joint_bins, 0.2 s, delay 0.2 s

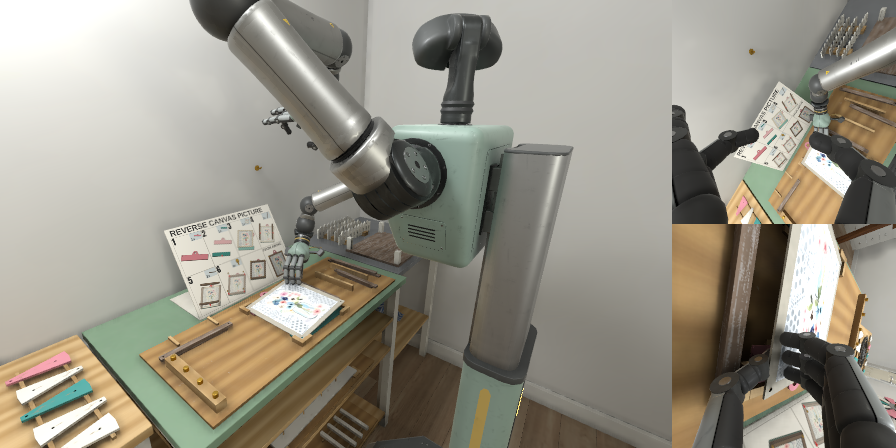R joints 75 15 -108 52 -51 47 23, 553 -4 49, -34 64 -69, -24 65 72, 2, tips 0 -15 145, 23 5 142, 0 5 142, -23 5 142. L joints 145 34 -98 128 -63 2 -146, 498 12 547, 68 -35 -65, -73 -45 -52, 53, tips 0 36 132, 23 -103 129, 0 -34 134, -23 -102 129. Torso joints 795. Base. Camera -177 715 611, 57 -76 -32, -79 -61 2

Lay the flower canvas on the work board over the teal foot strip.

129 128 129 132 126 121 131 8 128 120 130 128 131 129 128 132 129 128 132 129 128 128 128 128 128 128 128 108 128 128 128 128 128 128 128 128 128 128 128 128 128 128 128 128
